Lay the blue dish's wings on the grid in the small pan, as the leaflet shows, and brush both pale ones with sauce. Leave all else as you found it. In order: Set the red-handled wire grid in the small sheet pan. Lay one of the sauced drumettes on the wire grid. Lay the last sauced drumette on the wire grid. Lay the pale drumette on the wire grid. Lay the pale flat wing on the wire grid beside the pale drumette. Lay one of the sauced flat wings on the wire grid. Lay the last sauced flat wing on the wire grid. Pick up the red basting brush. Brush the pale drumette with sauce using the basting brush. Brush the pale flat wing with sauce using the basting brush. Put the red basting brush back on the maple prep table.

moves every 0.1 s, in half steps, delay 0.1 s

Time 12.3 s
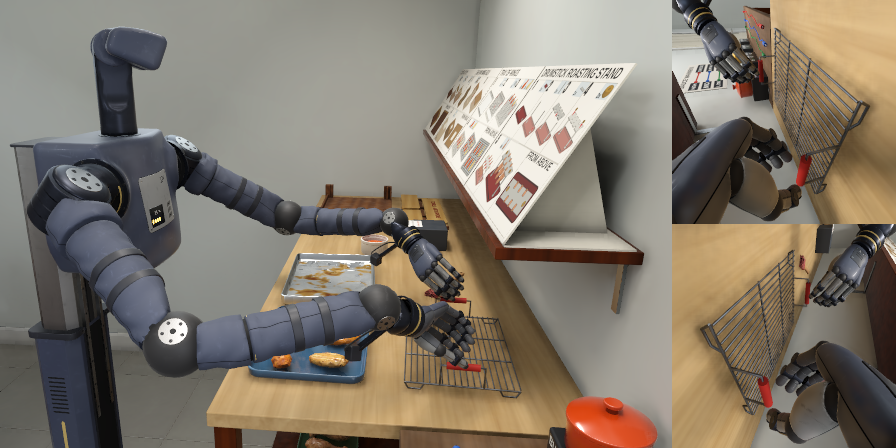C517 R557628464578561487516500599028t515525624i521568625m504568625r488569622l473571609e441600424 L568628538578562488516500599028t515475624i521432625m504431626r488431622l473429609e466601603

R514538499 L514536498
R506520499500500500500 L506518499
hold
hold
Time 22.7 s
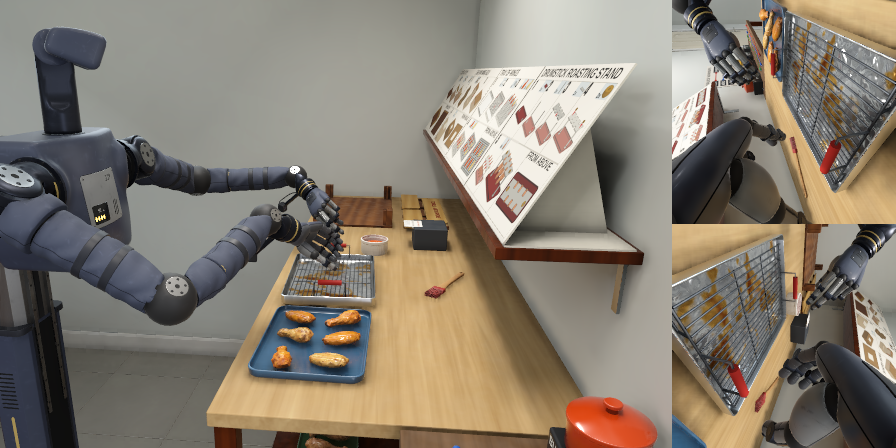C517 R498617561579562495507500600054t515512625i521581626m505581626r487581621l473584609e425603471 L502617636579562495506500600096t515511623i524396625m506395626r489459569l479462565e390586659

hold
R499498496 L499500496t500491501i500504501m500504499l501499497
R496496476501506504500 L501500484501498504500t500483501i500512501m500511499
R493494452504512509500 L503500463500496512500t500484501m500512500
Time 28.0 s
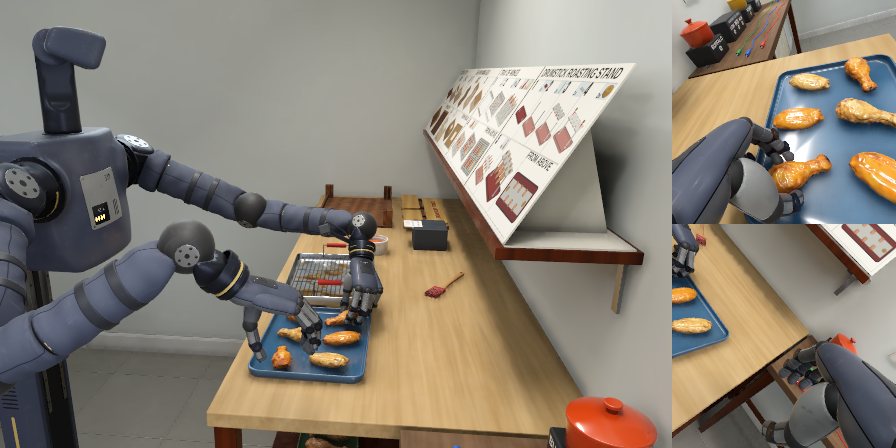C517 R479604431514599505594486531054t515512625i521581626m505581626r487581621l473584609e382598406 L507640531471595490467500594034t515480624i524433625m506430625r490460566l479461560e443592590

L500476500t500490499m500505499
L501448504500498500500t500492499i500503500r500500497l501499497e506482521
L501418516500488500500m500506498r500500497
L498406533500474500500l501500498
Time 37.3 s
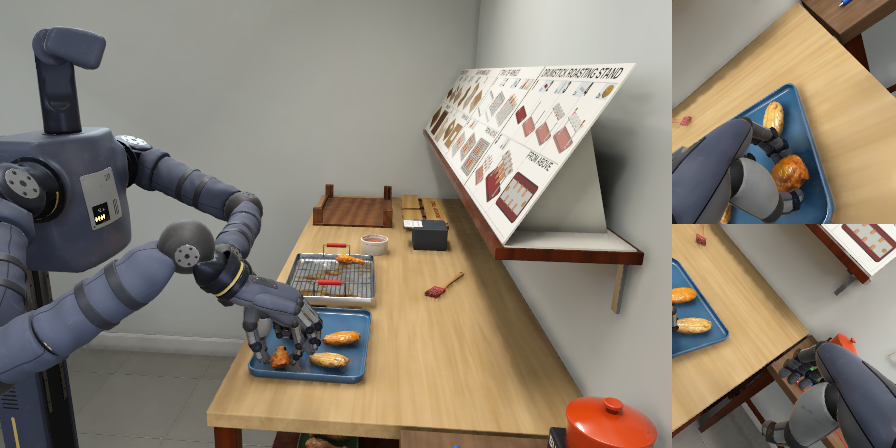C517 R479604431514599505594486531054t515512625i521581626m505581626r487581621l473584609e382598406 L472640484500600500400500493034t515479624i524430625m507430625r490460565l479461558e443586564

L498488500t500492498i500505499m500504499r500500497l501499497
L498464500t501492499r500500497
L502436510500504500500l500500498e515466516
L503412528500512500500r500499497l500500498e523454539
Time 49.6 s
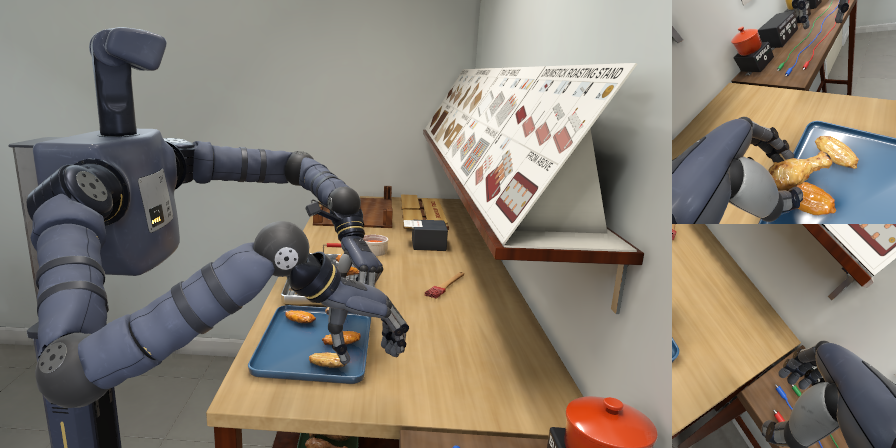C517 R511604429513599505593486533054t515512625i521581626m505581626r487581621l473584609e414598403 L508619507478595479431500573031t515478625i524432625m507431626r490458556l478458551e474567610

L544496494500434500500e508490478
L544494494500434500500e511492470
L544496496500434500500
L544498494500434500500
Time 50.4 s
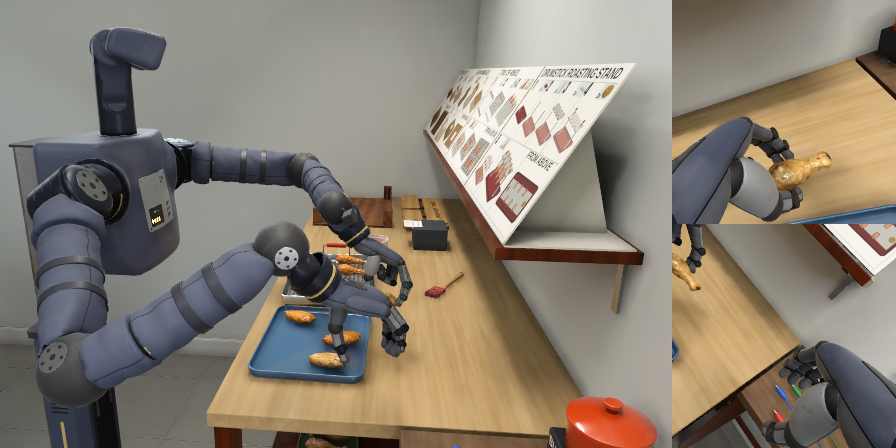C517 R511604429513599505593486533054t515512625i521581626m505581626r487581621l473584609e414598403 L528617504504595469401500486031t515478625i524432625m507431626r490457556l478458551e478566596

L543498492502436500500e505498416
L543496492500436502500e501496413
L543496492500436502500
L541496493502436500500
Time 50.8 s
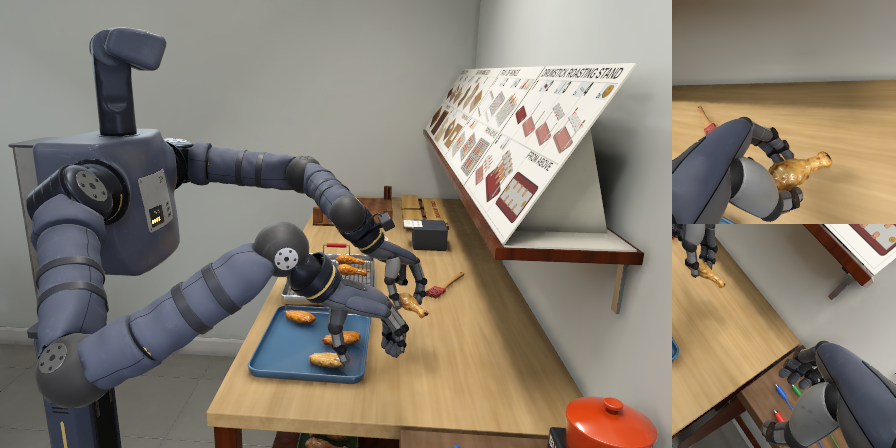C517 R511604429514599505593486533054t515512625i521581626m505581626r487581621l473584609e414598403 L538616503517595474418499442031t515478625i524432625m507431626r490457556l478458551e480566578

L533498494502446500500
L525498493500460500500
L516498497500476500500t501490498
Lt501492498i499504499m499505498
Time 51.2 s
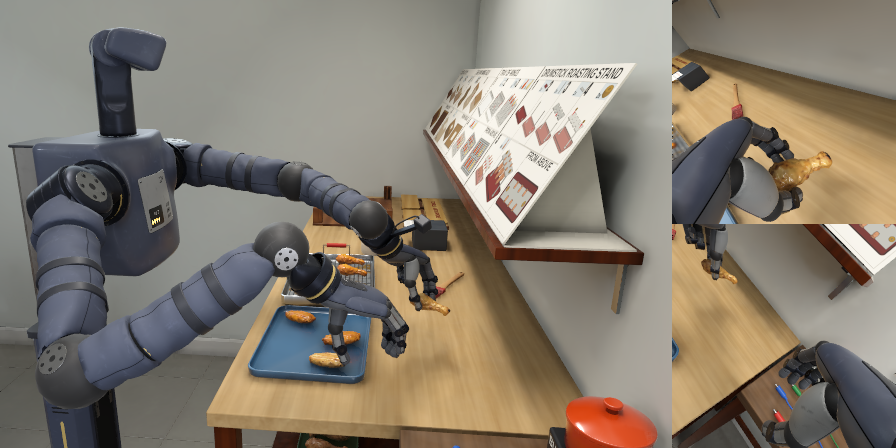C517 R511604429513599505593486533054t515512625i521581626m505581626r487581621l473584609e414598403 L545616501525595482443499417031t515478625i524432625m507431626r490457556l478458551e476566559

hold
hold
Lm500504499
B500500504
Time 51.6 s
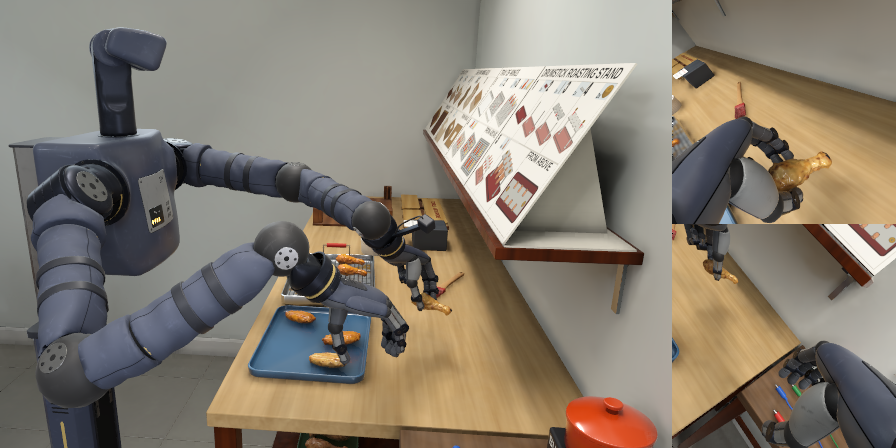C517 R511604429514599505593486533054t515512625i521581626m505581626r487581621l473584609e414598403 L545616502525595483445500416032t516478624i523432625m506431625r490457556l478458551e476566556

B500500514
B500500530
R501498506 L501500506500498500500 B500500546
R503498508 B500500558
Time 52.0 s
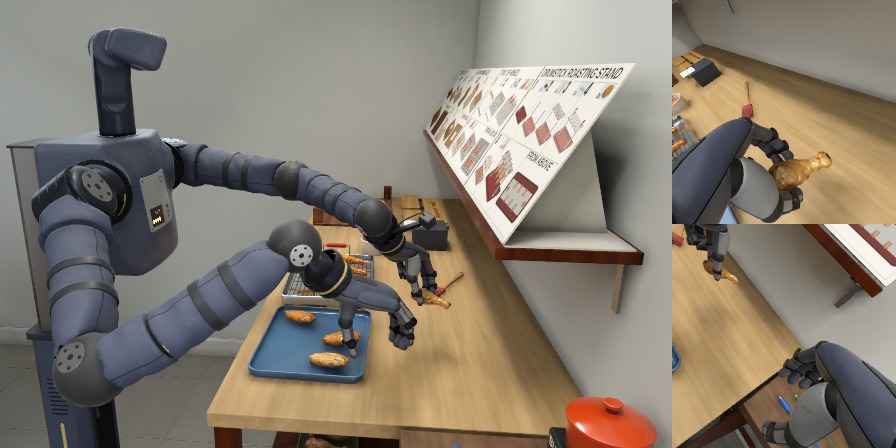C517 R516604437513599506591485538054t515512625i521581626m505581626r487581621l473584609e419598405 L547616511526595485450500413032t516478624i523432625m506431626r490457556l478458551e474566560

L501500506 B500500566
R501500504 L499500504 B500500571
B500500573
B500500570
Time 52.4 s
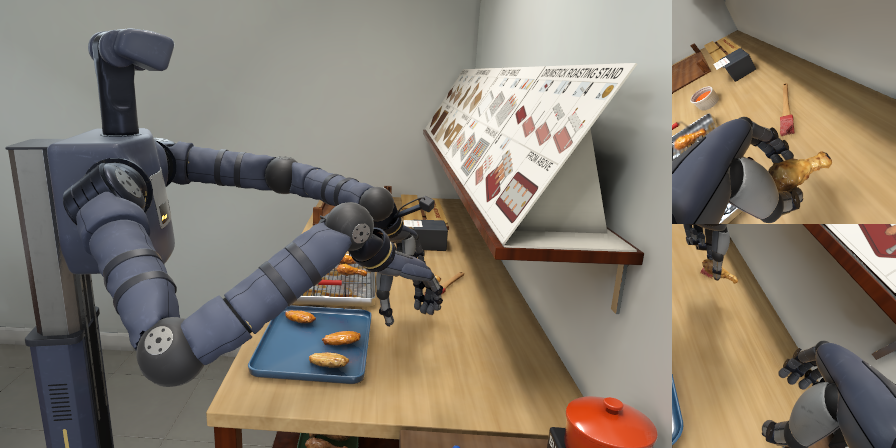C517 R531604467512599508582486555054t515512625i521581626m505581626r487581621l473584609e442598416 L547616546529595490469500405032t516478624i523432625m506431626r490457556l478458551e466566579

B500500564
B500500553
L500498498 B500500540
R499498494 L499498494 B500500525
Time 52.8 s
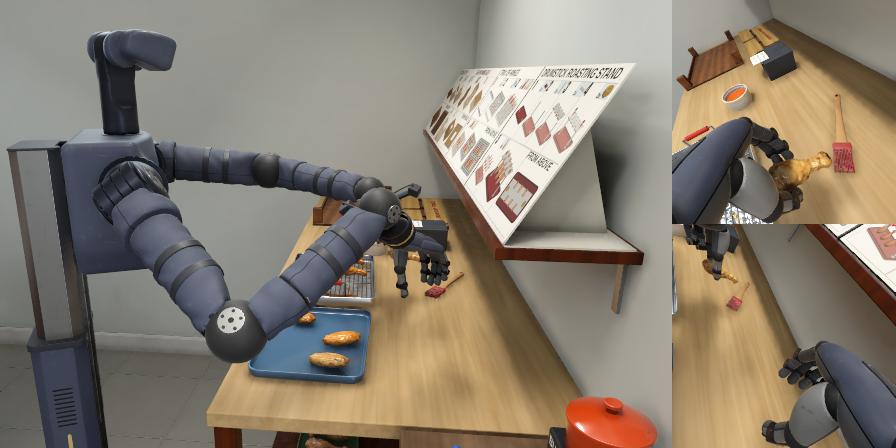C517 R539604497510599510571486569054t515512625i521581626m505581626r487581621l473584609e462598431 L540616577530595495486500401032t516478624i523432625m506431626r490457556l478458551e455566595

L501498494 B499500511
R499500492 L501498494 B490500504
B475500504
Lt499492499 B460500507
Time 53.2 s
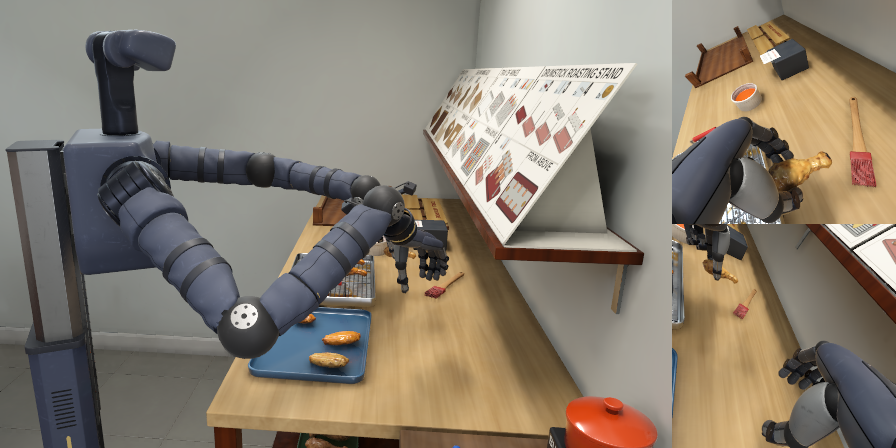C517 R539605501509599510569486571054t515512625i521581626m505581626r487581621l473584609e465598434 L537617581530595496490500401032t516478624i523432625m506431626r490457556l478458551e450566598

B450500509
B445499511
B447499512
B456500509
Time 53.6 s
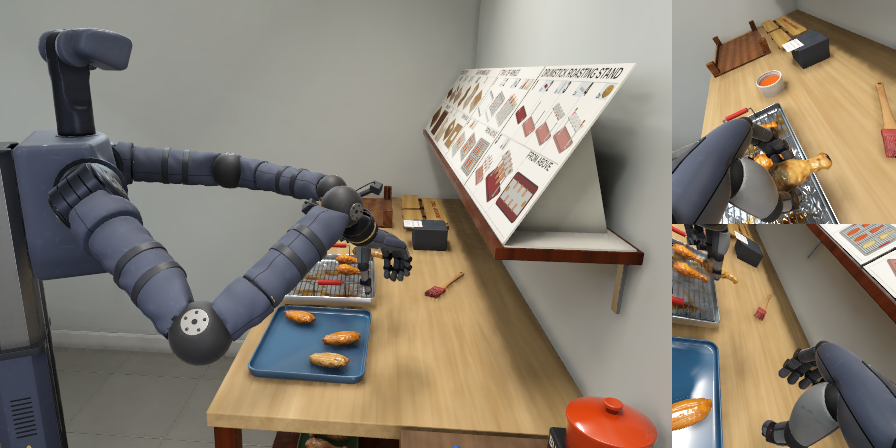C517 R518603498510599511566485573054t515512625i521581626m505581626r487581621l473584609e449598429 L514615578531595498493500400032t514478624i523432625m506431626r490457556l478458551e430566593

B471500504
B487500503
hold
Lt501491499i500503500
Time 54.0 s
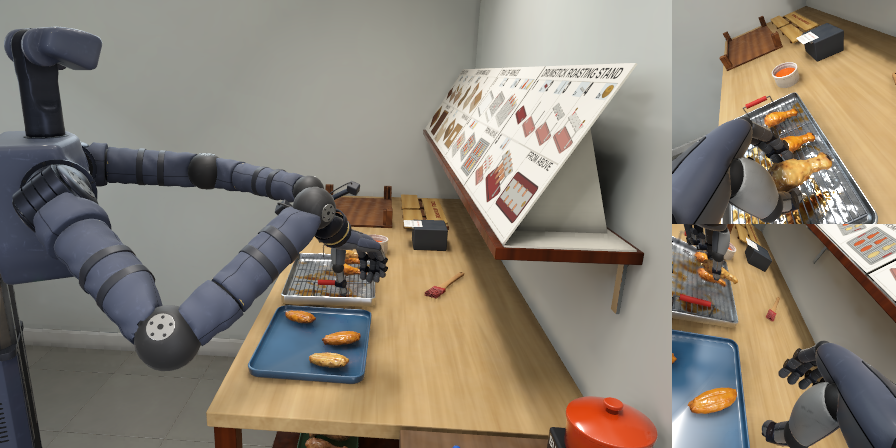C517 R509604496510599511565485574054t515512625i521581626m505581626r487581621l473584609e438598426 L504615576531595498494500400032t514479624i523432625m506431626r490457556l478458551e417566589

hold
hold
hold
hold
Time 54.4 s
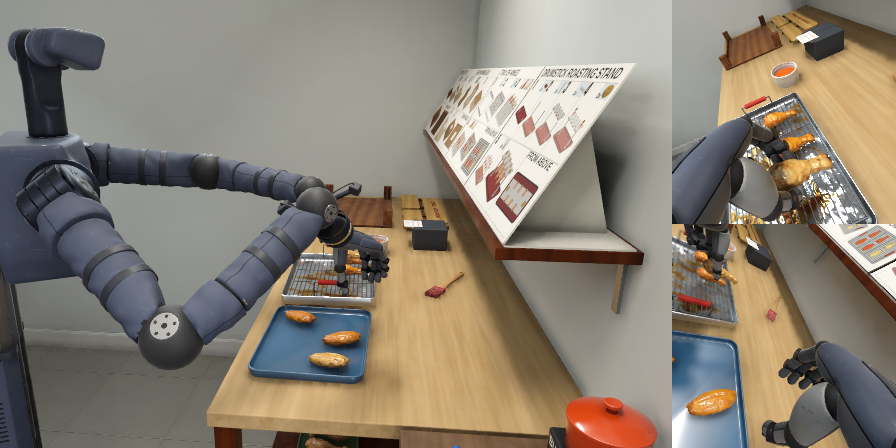C517 R509604496509599511565486574054t515512625i521581626m505581626r487581621l473584609e439598426 L504616576531595498494500400032t514478625i524432626m506431626r490457556l478458551e417566589

hold
hold
hold
hold
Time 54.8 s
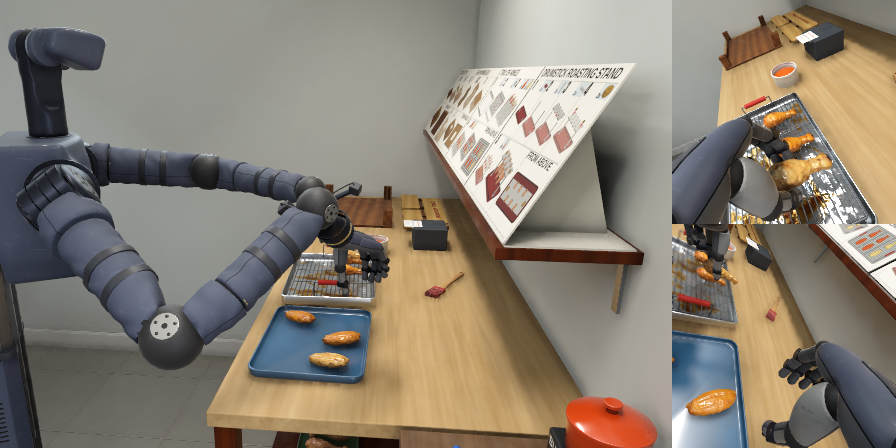C517 R510604496509599511565486574054t515512625i521581626m505581626r487581621l473584609e439598426 L505616576530595498494500400032t514478625i524432626m506431626r490457556l478458551e417566589

L500520500
L502544502
L502570502t502492498
L502582502
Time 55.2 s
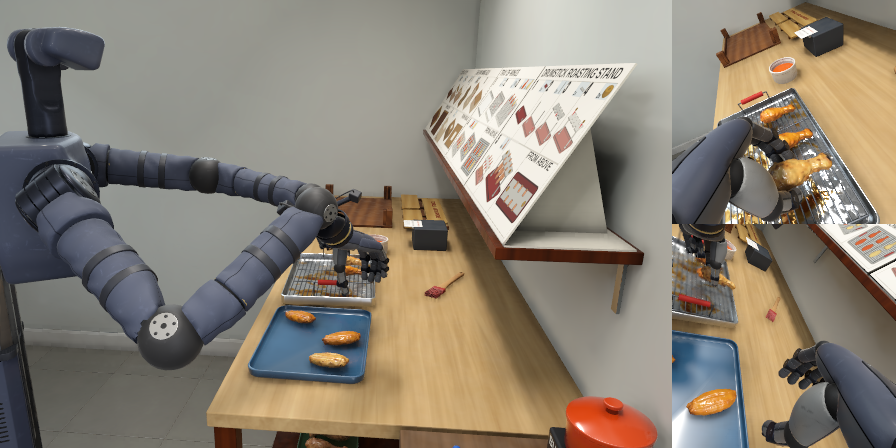C517 R510604496509599511565486574054t515512625i521581626m505581626r487581621l473584609e439598426 L505622576530595498494500400032t515478625i524432626m506431626r490457556l478458551e417569588

L500572500
L500548500500502498500t501491498i500504498m500505498
L500522500t501489498i500505498m500506498
Lt500492499i500504499m500504499
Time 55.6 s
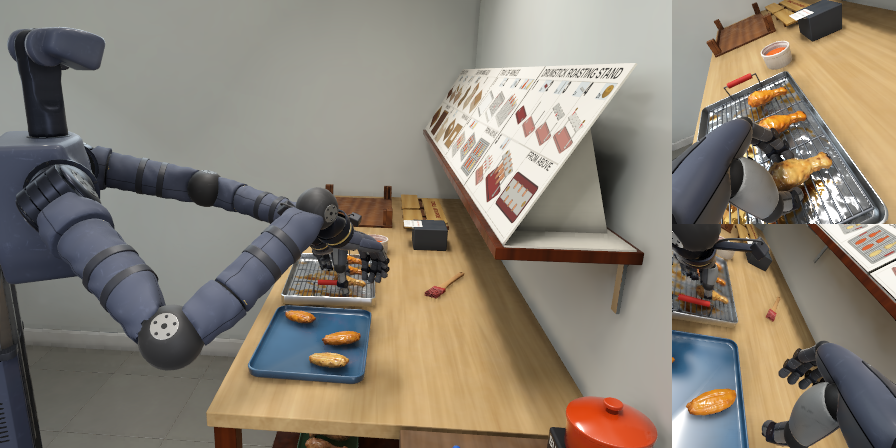C517 R510604496509599511565486574054t515512625i521581626m505581626r487581621l473584609e439598426 L505635576531595498493500400032t516478624i524432625m506431625r490457556l478458551e416576585

hold
hold
Rt500499500i500501500m499501500
Rt500494501i501507501m500505500r500494499l500498500
Rt500486501i501513501m500513501r501474488l502483499 L498500500
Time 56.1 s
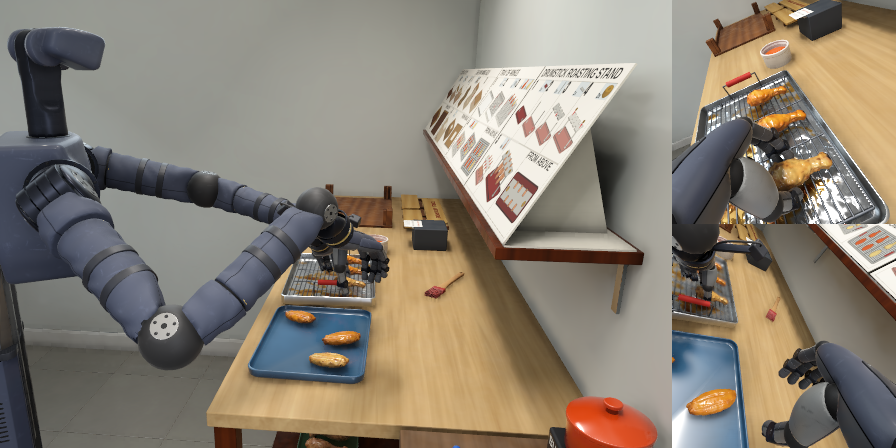C517 R510604496509599511565486574054t515512625i521581626m504581626r487581621l473584609e439598426 L505635576531595498493500400032t515478624i524432625m506431626r490457556l478458551e416577585

Rt500480499i502520499m502520500r502463468l506461484
Rt500481497i502518497m502520499r503466454l506458463
Rr501484458l503474456
Ri501505499r501496476l501493467
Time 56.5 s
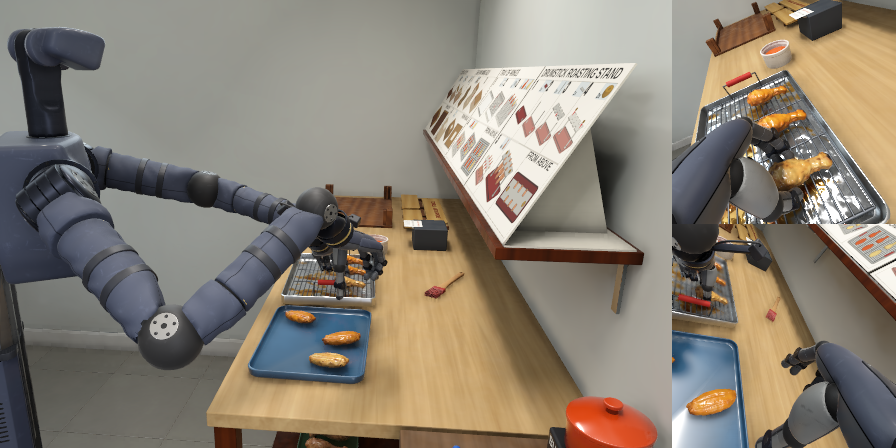C517 R510604496509599511565486574092t515493624i523601625m506600626r489544591l478546594e439598426 L505636576531595498493500400032t515478624i524432625m506431626r490457556l478458551e416577585

Rm500502500l500500485
Rl501500495
Rr500500498
Rr500500499l501500499
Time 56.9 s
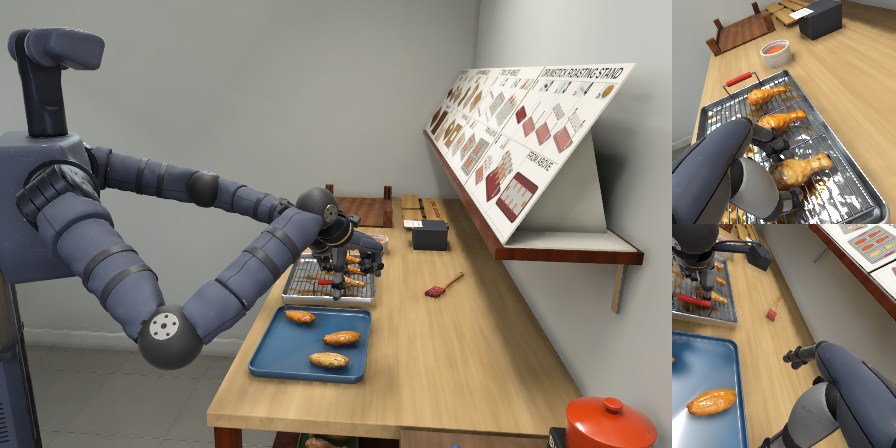C517 R510604496509599511565486574096t515487623i524606624m506606625r490540567l479539561e439598426 L505636576531595498493500400032t515478624i524432625m506431626r490457556l478458551e416577585

R498502500t500512502i500491501m500494500 Lt501494499i499502499m500503499
R495506497498498500500t500518502i500485501m500488500 L500498500t500499500i500501500m500501500
R491512494498494502500i500486501 Lt500501500i500499500m500499500
R486518490498492502500t500512500i500488500m500488500 L500496500t500503500i500498500m500497500
R483526487496490503500t500510500i500489500m500488500 L500496500t500503500i500496500m500496500
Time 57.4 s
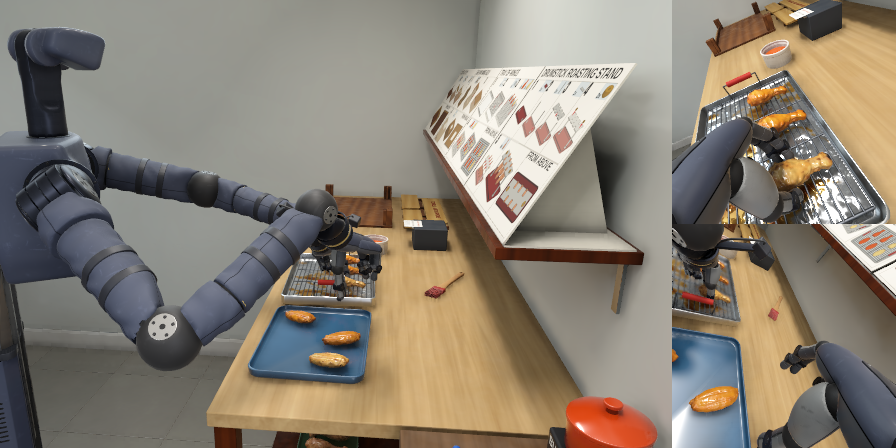C517 R509605495509599510564487576077t515503625i524593625m506596625r490540566l479539560e438598425 L505635576531595498493500400034t515480625i524431625m506430626r490457556l478458551e416577585

R479532483494488503500t500507500i500496500m500488500 L500496500t500505500i500493500m500494500r500500501l500500501
R476538482493486505500i500495500m500495500 L500492500t500507500i500489500m500491500r500500503l501502503
R472542481493484505500t501500500i500499500m501500500 L498476502r500501503l501502505
R472542479493484505500t500504500i500496500m500499500r500500499l500501499 L495454505502502502500r500502507l500501503e502470522
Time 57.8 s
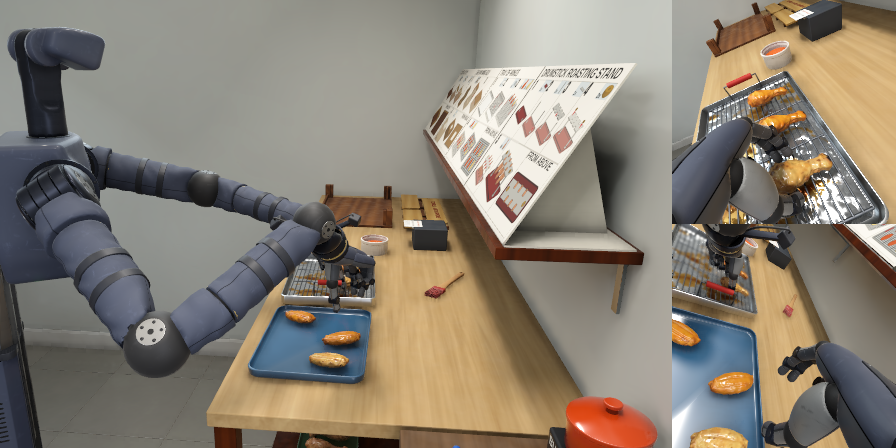C517 R504612492505600507557491581057t515512625i524584626m506583625r490540566l479539560e434599422 L505634576531595498493500400046t515484625i524424625m506423626r490458557l478459552e416576585

R472540481492484503500t500499500i500499500m500499500 L487426517502508502500m500498499l500500502
R474536482494486503500t500504500i500498500m500496500l500500499 L473414533503518504500r500500504l500500502
R479530485494488503500t500499500i500500499m500498500l500500501 L452432561503534508500r500500502
R484524489494490503500i500500499r500500501l500500501 L434458583506548509500r500500502e438470651
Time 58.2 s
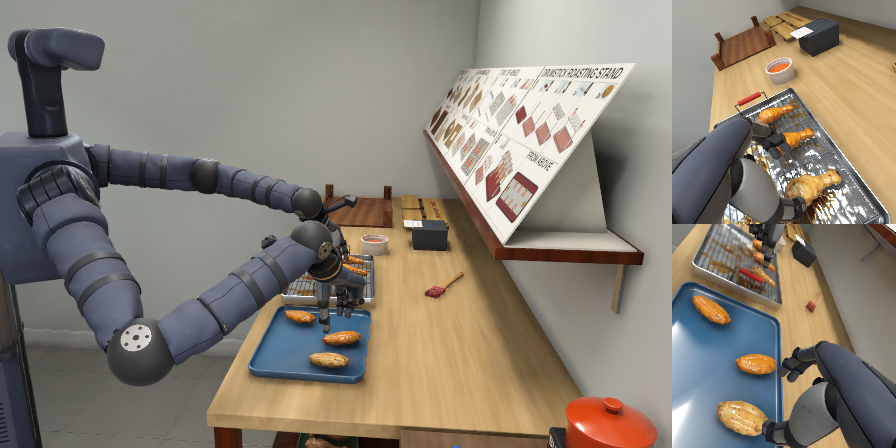C517 R499621487502600503548497588054t515513625i524581625m506583626r490540566l479539559e430599418 L502621580530595498487501401054t515488625i524419625m506419625r490460564l478460556e415569596

R489516494496494503500i500501500 L423474593506554509500l500500502e419472651
R491510497498496502500 L421480593508554509500e405476637
R495504497 L421482591510554508500e396482620
L423484589510554508500l501500501e387484606
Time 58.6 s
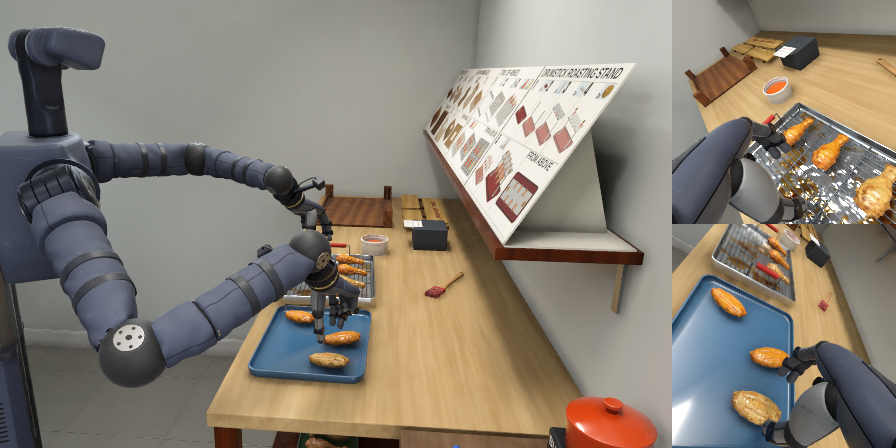C517 R496625486500600500543500590054t515513625i524582625m506581626r490540566l479539560e428599416 L487614598522597493452505412055t515488625i524419625m506418625r490460566l478460558e399563627

Re500494500 L425482591511554506500e382480590
L423482591511554504500e374480580
L421482591511554504500l500501501
L423482589511554502500
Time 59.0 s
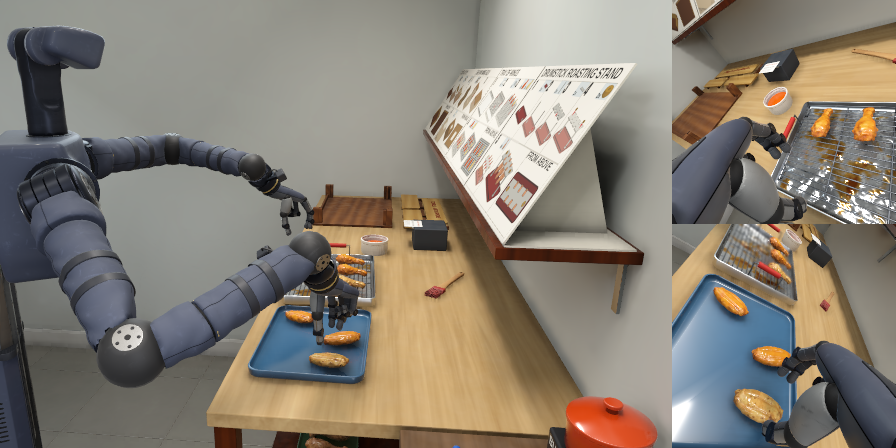C517 R496625486500600500543500590054t515513625i524582625m506581626r490540566l479539560e428599416 L471610617515599494422508438055t515488625i524419625m506418625r490460566l479460559e374559647

L423482589512554500500
L423482589512554500500
L426482586512552500500
L435484579510546498500
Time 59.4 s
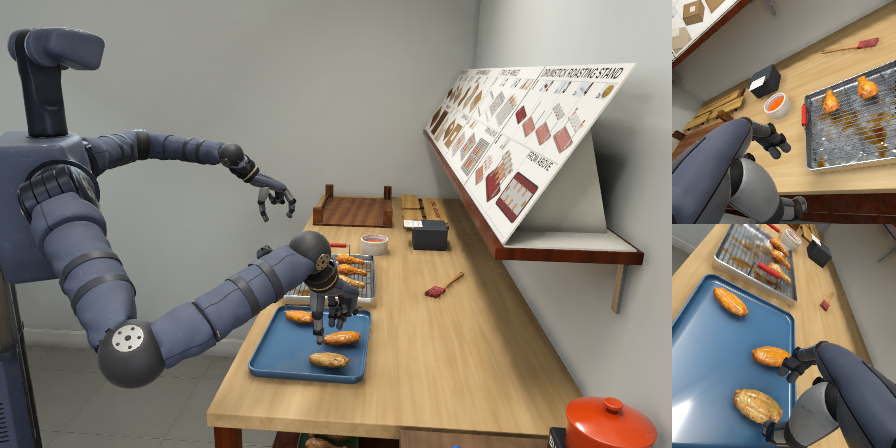C517 R496625486500600500543500590054t515513625i524582625m506581626r490540566l479539560e428599416 L454607636513599497404512474055t515488625i524419625m506418625r490460566l479461560e347558655

L450488560508536497500
L468494538506524497500
L485498517
hold
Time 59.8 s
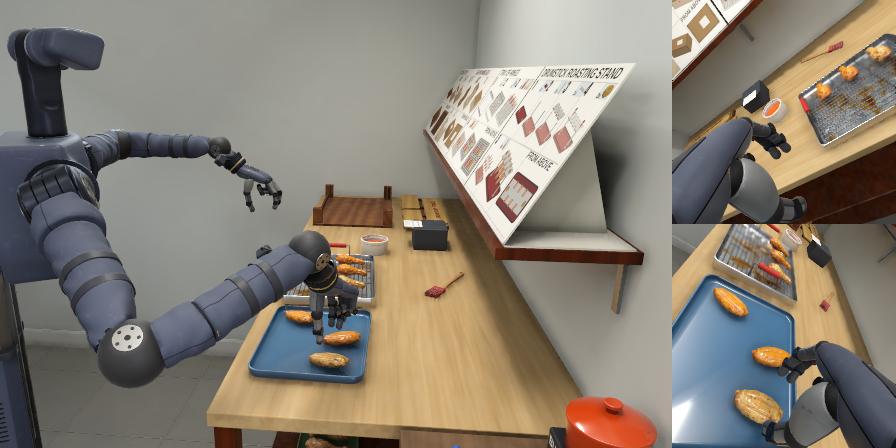C517 R496625486500600500543500590054t515513625i524582625m506581626r490540566l479539560e428599416 L443604649515599500401515501055t515488625i524419625m506418625r490460566l479461560e333558656

hold
hold
R500512500500490500500 L500500500
R500526500500482500500
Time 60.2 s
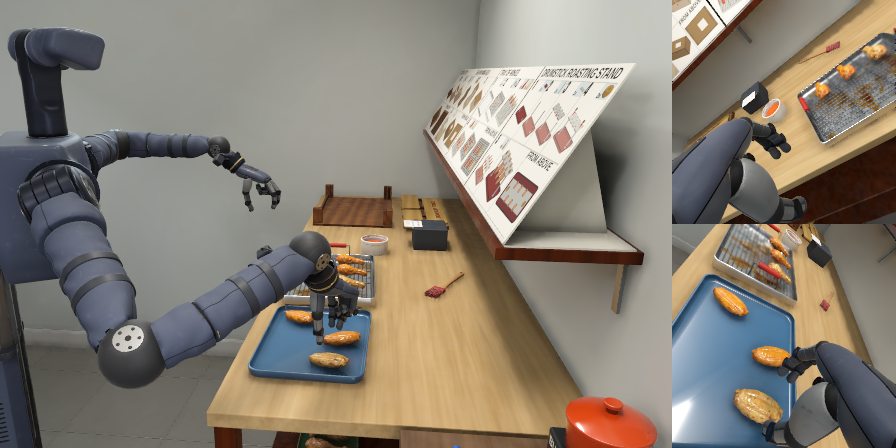C517 R496625486500600500543500590054t515513625i524582625m506581626r490540566l479539560e428599416 L443604650515599500401515502055t515488625i524419625m506418625r490460566l479461560e332558656

R502550500500482500500
R502568500500486500500
R500562500500492500500
R500544500
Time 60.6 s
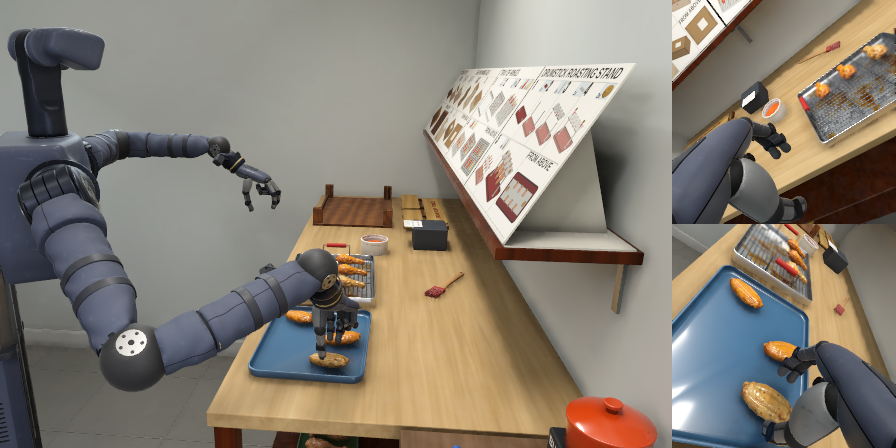C517 R496635486500600500532500595054t515513625i524582625m506581626r490540566l479539560e428602418 L443604650514599500401514502055t515488625i524419625m506418625r490460566l479461560e332558656

R500522500
hold
R500500500
hold
Rt500504500i500496500m500495500
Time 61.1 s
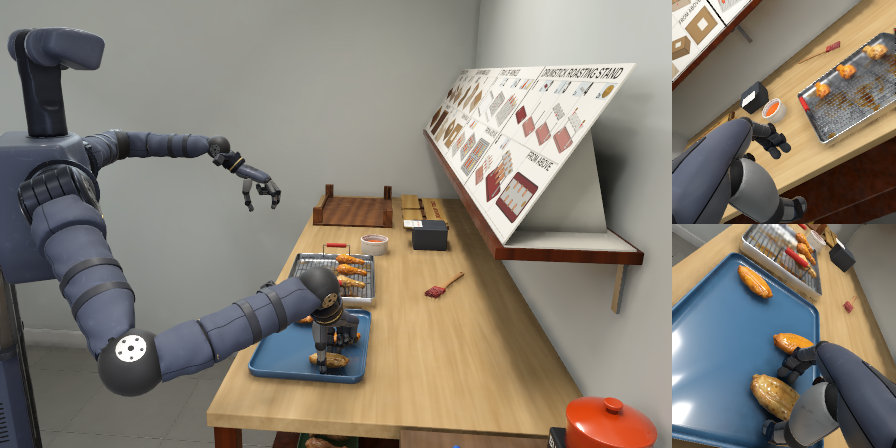C517 R496641486500600500531500595054t515513625i524582625m506581626r490540566l479539560e427604419 L443604650514599500401514502055t515488625i524419625m506418625r490460566l479461560e332558656

Rt500505500i500495500
Ri500495500m500495500
Rt500504500i500495500m500495500
Rt500504500i500495500m500495500
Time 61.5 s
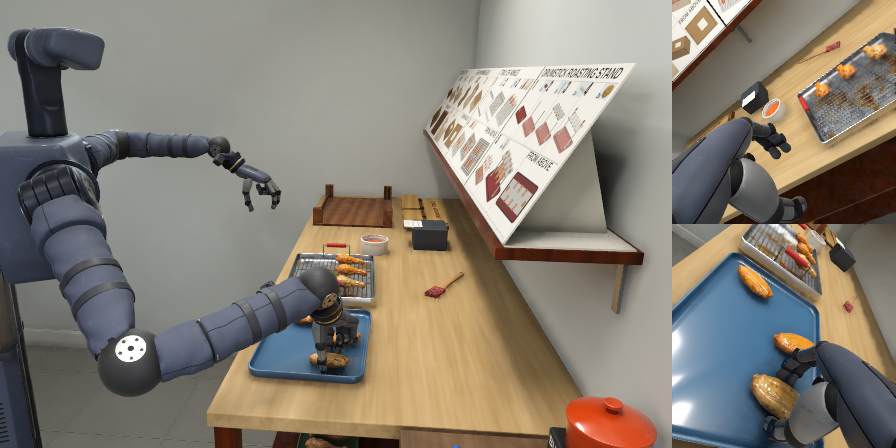C517 R496641486500600500531500595045t515517625i524577625m506576626r490540566l479539560e427604419 L443604650514599500401514502055t515488625i524419625m506418625r490460566l479461560e332558656

Rt500504500i500495500m500495500
Rt500504500i500495500m500495500
Rt500501500i500499500m500499500
Rt500505499i500499500m500498499r500500498l500500499
Rt500508498i499498499r500500497l500500497
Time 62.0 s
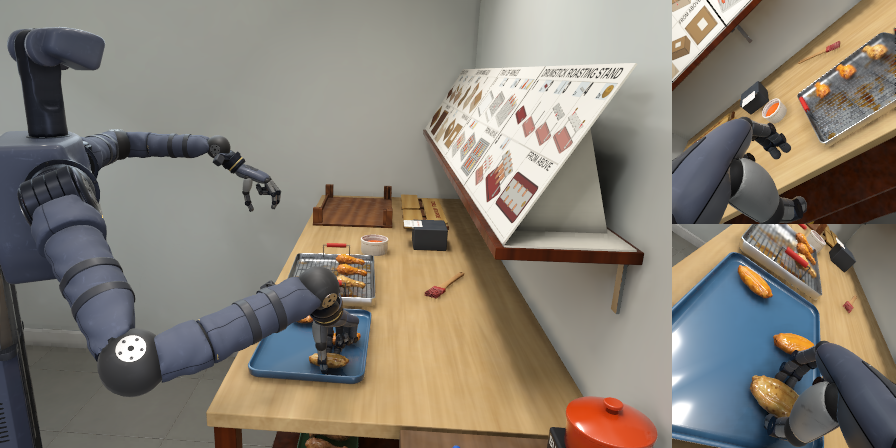C517 R496641486500600500531500595038t515519625i524572626m506571626r490540566l479539560e427604419 L443604650514599500401514502055t515488625i524419625m506418625r490460566l479461560e332558656

R500496500t500509498i499496499m500496498l501500497
R500476500t501507499m500495499r500500497
R499450504r500500497l501501498
R497424519500498500500l500500498
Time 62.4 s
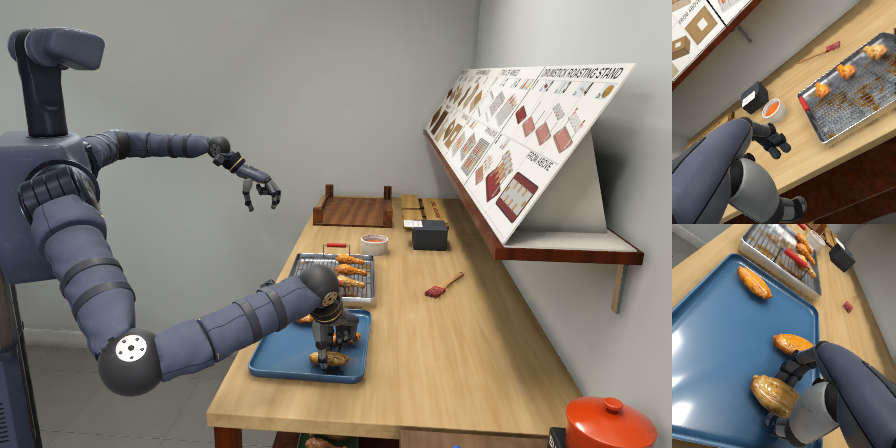C517 R496639486500600500531500595036t515521624i523572625m506572625r490540563l479539557e427604419 L443604650514599500401514502055t515488625i524419625m506418625r490460566l479461560e332558656

R493412542500496500500r500500497l500500498
R489428575500494500500t500507499r500501498l500500498
R484456604500492500500
R483480619500490500500
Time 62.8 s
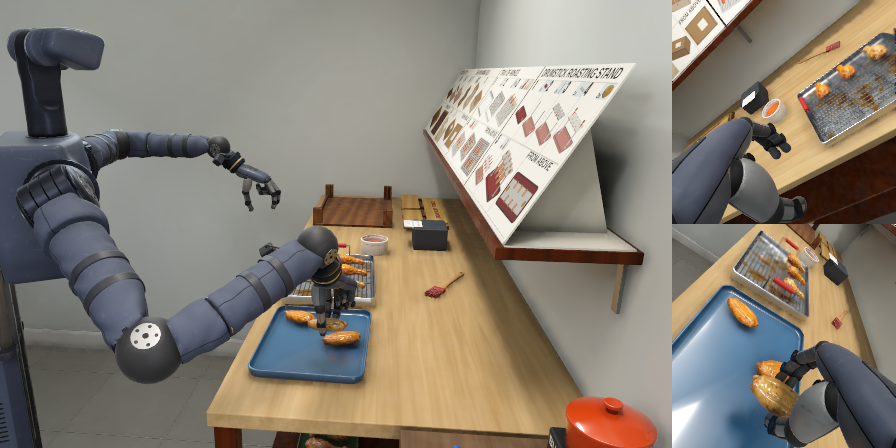C517 R495623494500600500529500596036t515520624i523572625m506571625r490540560l479540555e434600422 L443604650514599500401514502055t515488625i524419625m506418625r490460566l479461560e332558656

R481490623500490500500r500501499l500501499
R481492623500492500500
R481492621500492500500
R481492621502490500500
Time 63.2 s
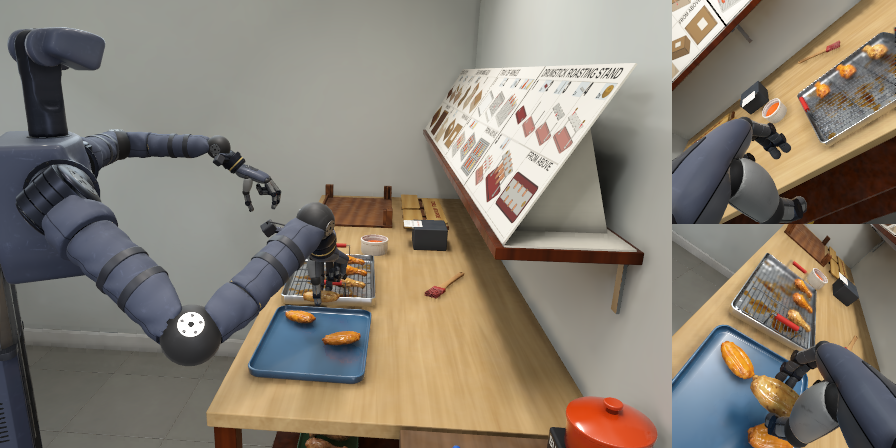C517 R491620520500600500522501598036t515520624i523572625m506571625r490541559l478541553e443604440 L443604650514599500401514502055t515488625i524419625m506418625r490460566l479461560e332558656

R481492623502490500500
R481492623502490500500
R481492621500490500500
R481492621500492498500
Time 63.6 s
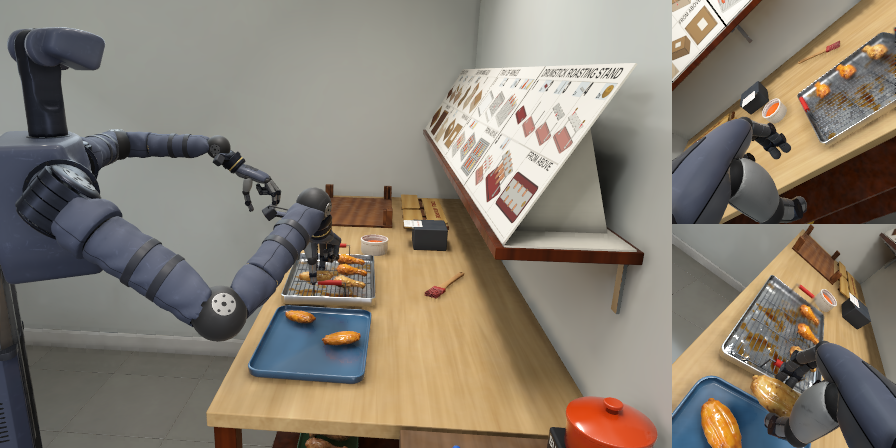C517 R487618546499600500515500599036t515520624i523572625m506571625r490541559l478541553e450604461 L443604650514599500401514502055t515488625i524419625m506418625r490460566l479461560e332558656

R481496619502492498500
R483516609502492500500
R488540590502492500500
R493566552
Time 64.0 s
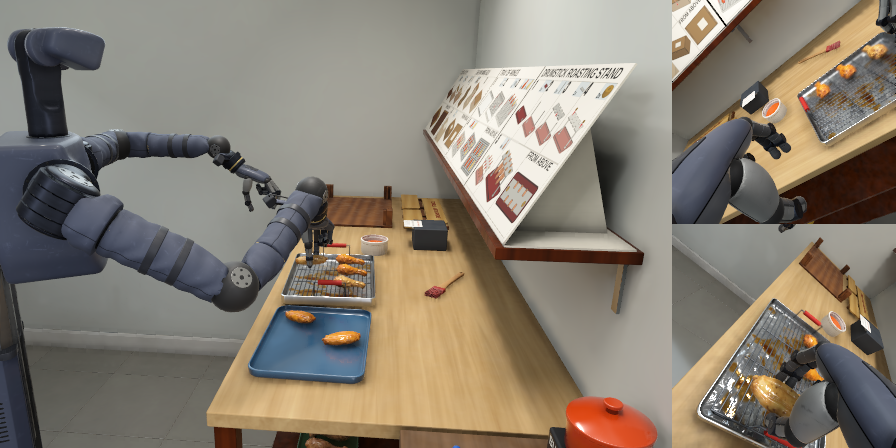C517 R484619571500600499508501600036t515520624i523572625m506571625r490541559l478541553e451600482 L443604650514599500401514502055t515488625i524419625m506418625r490460566l479461560e332558656

R497580517
R500572498
R501548496
R502524498
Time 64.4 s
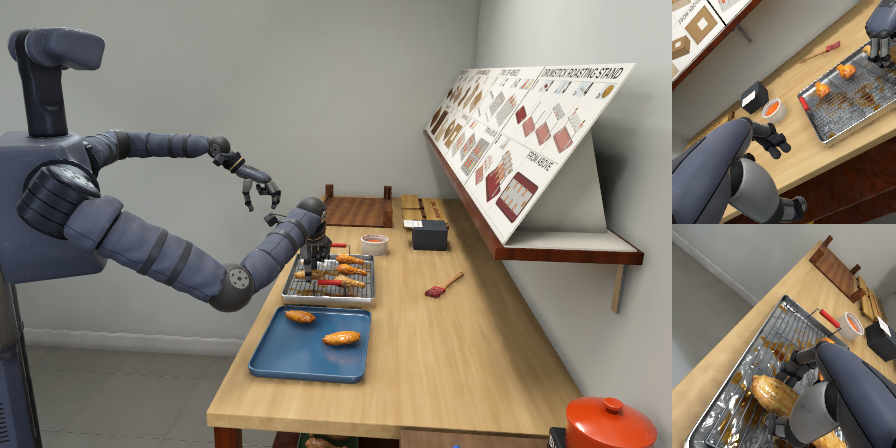C517 R483633578500600500506500600036t515520624i523572625m506571625r490541559l478541553e447605487 L443604650514599500401514502055t515488625i524419625m506418625r490460566l479461560e332558656

hold
hold
hold
R500500498
